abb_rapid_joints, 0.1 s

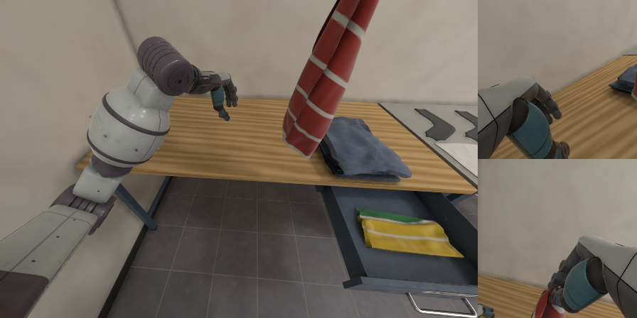R joints 5 116 67 123 85 -54 76, 634 -177 1405, 41 44 -80, 90 -7 42, 0, tips 20 43 154, 32 61 155, 6 63 155. L joints 79 32 -28 123 40 -88 40, 741 85 1063, 25 -26 -93, -93 20 -30, 45, tips 22 -25 153, 30 -91 155, 5 -91 155. Torso joints 376. Base. Head 5 45. Camera 235 7 1329, 70 6 -71, 9 -100 0
T_ROB_R: MoveAbsJ [4.7,115.6,67.3,122.8,85.0,-54.3,76.3], vmax, fine, tool0;
T_ROB_R: g_MoveTo 0.0;
T_ROB_R: Set_thumb [20.3,43.4,154.2];
T_ROB_R: Set_index [31.5,61.3,154.6];
T_ROB_R: Set_middle [5.6,63.4,155.5];
T_ROB_L: MoveAbsJ [78.9,32.1,-27.9,122.9,39.7,-87.9,40.0], vmax, fine, tool0;
T_ROB_L: g_MoveTo 45.3;
T_ROB_L: Set_thumb [21.7,-25.3,152.9];
T_ROB_L: Set_index [29.7,-90.9,154.7];
T_ROB_L: Set_middle [5.5,-91.1,154.8];
Set_torso [376.4];
Set_base [0.0,0.0,0.0];
Set_head [5.0,45.0];

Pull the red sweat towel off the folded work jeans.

T_ROB_R: MoveAbsJ [4.6,115.6,67.2,122.7,84.9,-54.2,76.3], vmax, fine, tool0;
T_ROB_R: Set_thumb [25.0,77.6,140.2];
T_ROB_R: Set_index [28.0,40.8,145.3];
T_ROB_R: Set_middle [6.8,51.4,149.2];
T_ROB_L: MoveAbsJ [78.9,32.0,-27.9,122.8,39.7,-87.7,39.9], vmax, fine, tool0;
T_ROB_L: g_MoveTo 45.5;
T_ROB_L: Set_thumb [21.5,-24.6,153.2];
T_ROB_L: Set_index [30.0,-91.3,154.4];
T_ROB_L: Set_middle [5.8,-90.6,154.7];
Set_base [-0.9,0.0,0.0];
